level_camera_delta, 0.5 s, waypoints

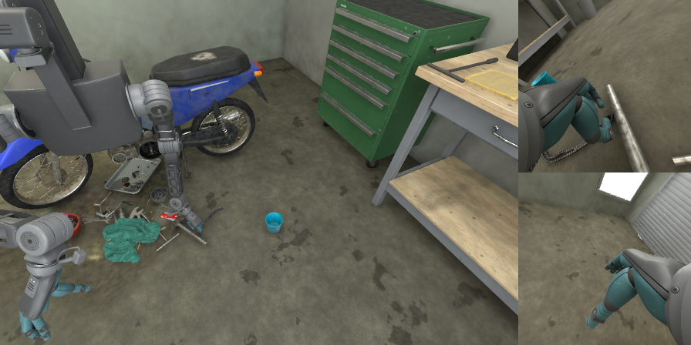R -471 687 201, 9 100 3, -45 7 -89, 96, tips 15 -12 123, 21 106 124, 4 106 125, -13 107 122. L -372 1330 823, -1 100 -2, -85 1 52, 13, tips 17 -27 106, 17 -67 108, 6 -44 74, -10 -40 66. Base. Camera 1370, 0 72 70, 100 0 0

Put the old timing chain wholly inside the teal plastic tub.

R500500500 L513508521505470505500t500500501i500501500m500500500r500500500 B500500500
